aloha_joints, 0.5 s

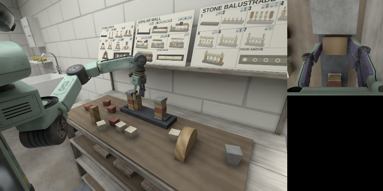R joints -46 109 85 85 -101 -103 50, 776 53 151, 0 17 -98, 100 -1 0, 59. Torso joints 601. Base. Camera 136 -551 498, 70 61 -37, 63 -77 -7
[-0.806, 1.903, 1.476, 1.492, -1.764, -1.800, 0.879, 0.50, 0.601, 0.000, 0.000, 0.000]

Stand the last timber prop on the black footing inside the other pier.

[-0.792, 1.963, 1.448, 1.447, -1.813, -1.843, 0.897, 0.57, 0.601, 0.000, 0.000, 0.000]
